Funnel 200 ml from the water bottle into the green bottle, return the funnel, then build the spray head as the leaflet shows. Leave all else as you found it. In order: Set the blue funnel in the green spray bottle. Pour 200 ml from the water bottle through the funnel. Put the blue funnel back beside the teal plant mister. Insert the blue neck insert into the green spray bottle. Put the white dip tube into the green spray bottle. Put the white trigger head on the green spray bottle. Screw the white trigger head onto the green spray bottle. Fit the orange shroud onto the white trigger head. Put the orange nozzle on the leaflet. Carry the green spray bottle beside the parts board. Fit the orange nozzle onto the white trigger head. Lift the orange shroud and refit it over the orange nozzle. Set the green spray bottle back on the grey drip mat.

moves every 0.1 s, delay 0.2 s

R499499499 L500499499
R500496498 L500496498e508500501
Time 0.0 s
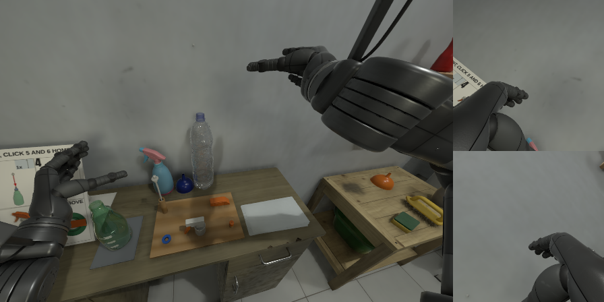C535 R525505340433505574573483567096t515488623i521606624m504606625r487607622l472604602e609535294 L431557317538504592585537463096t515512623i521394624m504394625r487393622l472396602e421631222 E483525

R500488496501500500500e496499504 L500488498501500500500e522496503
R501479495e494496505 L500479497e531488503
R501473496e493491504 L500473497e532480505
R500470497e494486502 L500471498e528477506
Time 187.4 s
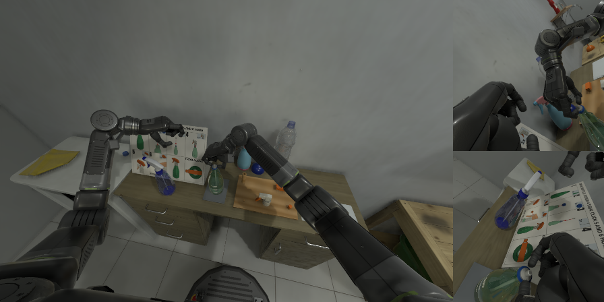C545 R488626354497600500405497531017t518524607i518568608m506544569r490541561l478541555e564598294 L453595361550585518419553476023t516480606i517426607m506456574r490460566l479461559e406607285 E507544

Rl500500502
Rm500500502r500500502l501500502
hold
hold
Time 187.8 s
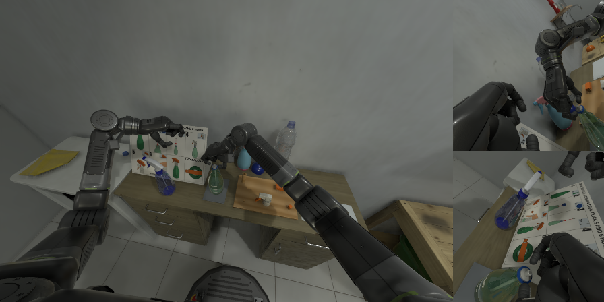C545 R488626355497600500405497531019t517523607i517571608m506544574r490541564l478540558e564598294 L453595361550585518419553476023t516480606i517426607m506456574r490460566l479461559e406607285 E507544

Rr500499501l500499501
R501495499
R501490499r500499501
R501484499
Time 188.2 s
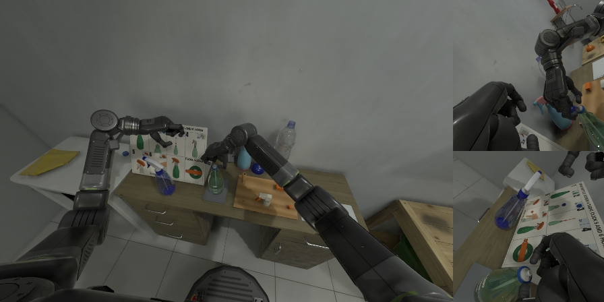C545 R488626354497600500405497531019t517523607i517571608m506544574r490541565l479539560e564597294 L453595361550585518419553476023t516480606i517426607m506456574r490460566l479461559e406607285 E507544

R501481499
R501480499
R501481499
R501485499
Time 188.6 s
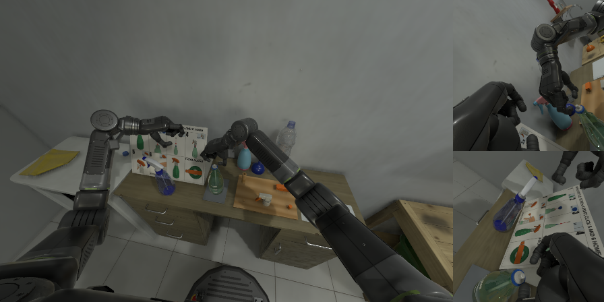C545 R488619355497600500405497531019t517523607i517571608m506544574r490540566l478539560e564595296 L453595361550585518419553476023t516480606i517426607m506456574r490460566l479461559e406607285 E507544

hold
hold
hold
Rt499501499
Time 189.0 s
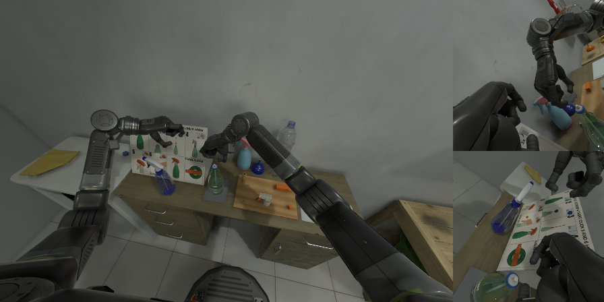C545 R488615355496600500405497531019t517523607i517571608m506544574r490540566l478539560e564593296 L453595361550585518419553476023t516480606i517426607m506456574r490460566l479461559e406607285 E507544

Rt500499503i499504505m500500504r500500501
Rt500490513i500514515m499501521r500498512l501499504
Rt501476517i501527516m498522542r498512540l501500525
Rt499471512i503528509m498555544r496546553l497524546
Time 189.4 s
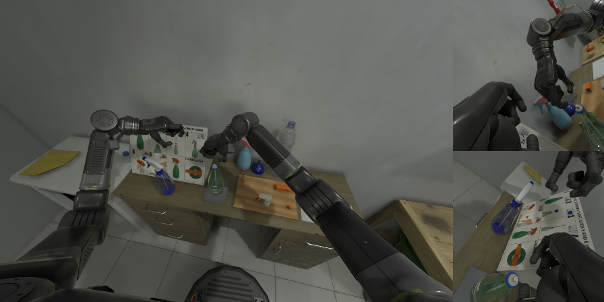C545 R488615355497600500405497531025t517520612i516577616m506543582r490539569l479539561e564593296 L453595361550585518419553476023t516480606i517426607m506456574r490460566l479461559e406607285 E507544

Rt500476503i505518501m499553527r496564539l492558538
Rt498488499m500538508r499552514l492562515
Rt498495499m500517500r501522500l496537498
Rr501509498l500512495
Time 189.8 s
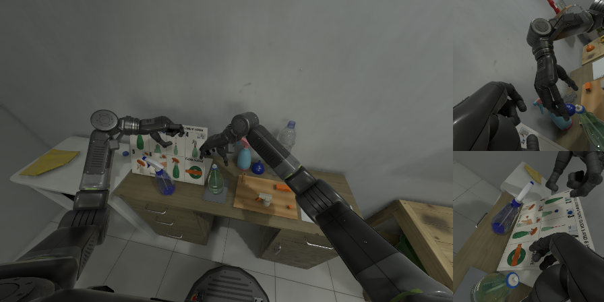C545 R488616355497600500405497531096t517489624i521605624m504598626r486598623l472589608e564593296 L453595361550585518419553476023t516480606i517426607m506456574r490460566l479461559e406607285 E507544

Rl501506497
hold
hold
hold
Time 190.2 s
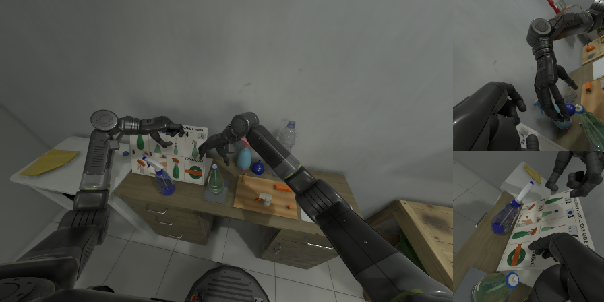C545 R488615355496600500405497531096t515488623i521606624m504606626r487606621l472604602e564593296 L453595361550585518419553476023t516480606i517426607m506456574r490460566l479461559e406607285 E507544

Lt500501502i500499503m500500501
Lt501506509i499491511m499499513r500500504l500501502
Lt502516516i501479517m498487534r499497529l502504514
Lt500526514i503473512m498456546r497469552l498488540
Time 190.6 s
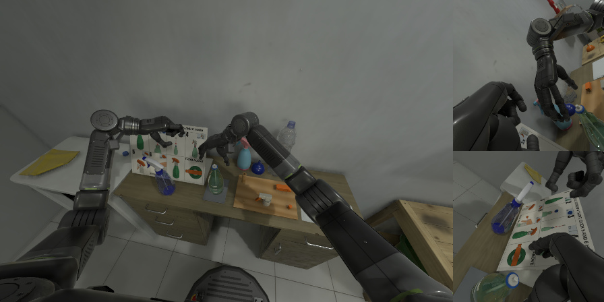C545 R488615355497600500405497531096t515488623i521606624m504606626r487607621l472605602e564593296 L453595361550585518419553476027t517482610i516423613m506457578r490460567l479461560e406607285 E507544

Lt498524507i505480504m499446534r498444548l493456546
Lt499516501m500454515r499438523l492436526
Lt498507499i502497500m500476502r500464504l495454504
Lm500490500r500485498l499476493
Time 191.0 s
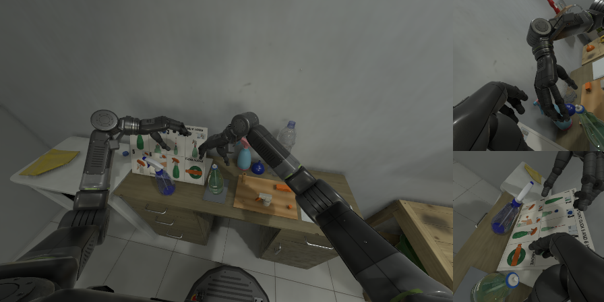C545 R488615355497600500405497531096t515488623i521606624m504606626r487607621l472605602e564593296 L453595361550585518419553476095t516510624i520395624m504404626r488409624l473422610e406607285 E507544

Lr500495499l500490495
hold
hold
hold
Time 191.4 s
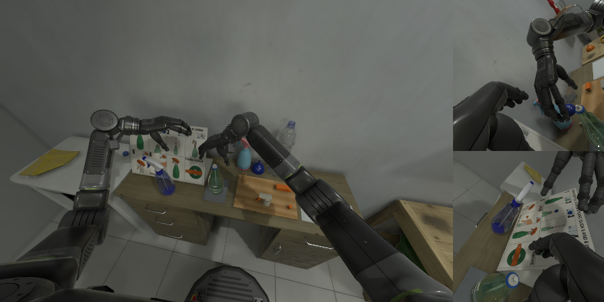C545 R488615355497600500405497531096t515488623i521606624m504606626r487607621l472605602e564593296 L453595361550585518419553476096t515512623i521396625m504394626r488393622l472397603e406607285 E507544

hold
hold
hold
hold
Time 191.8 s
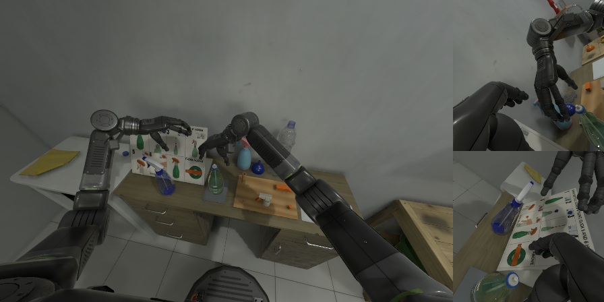C545 R488615355497600500405497531096t515488623i521606624m504606626r487607621l472605602e564593296 L453595361550585518419553476096t515512623i521396625m504394626r488393622l472396602e406607285 E507544

hold
hold
hold
hold
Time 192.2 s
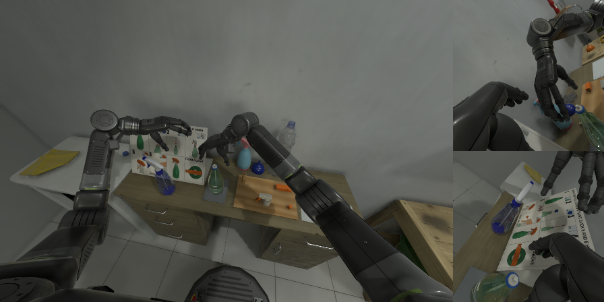C545 R488615355497600500405497531096t515488623i521606624m504606626r487607621l472605602e564593296 L453595361550585518419553476096t515512623i521396625m504394626r488393622l472396602e406607285 E507544

hold
hold
hold
hold
